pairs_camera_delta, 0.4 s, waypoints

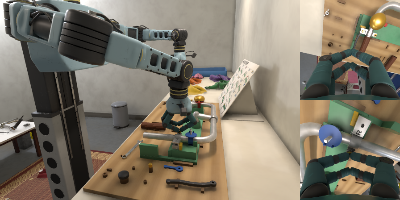R 102 110 668, 5 93 37, -100 6 -3, 0, tips 19 -8 109, 19 8 110, -19 6 107, -19 -6 107. L 167 -131 1045, 6 96 27, -5 27 -96, 0, tips 19 7 128, 19 -2 126, -19 -4 127, -19 6 127. Base. Camera 364, -6 -96 -26

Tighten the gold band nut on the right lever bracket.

R: position x=+6 y=-1 z=-1 rotation rx=+1.3 ry=+17.7 rz=+4.9 grip=-1 thumb thumb_x=+0 thumb_y=+6 thumb_z=-4 index index_x=+0 index_y=-8 index_z=-6 middle middle_x=+0 middle_y=-5 middle_z=-4 ring ring_x=+0 ring_y=+6 ring_z=-4 | L: position x=+0 y=+0 z=+0 rotation rx=-0.1 ry=+0.0 rz=+0.0 grip=+2 thumb thumb_x=+0 thumb_y=+5 thumb_z=+2 index index_x=+0 index_y=-6 index_z=+3 middle middle_x=+0 middle_y=-5 middle_z=+2 ring ring_x=+0 ring_y=+5 ring_z=+2 | base forward=+0 left=+0 turn_left=+0.0
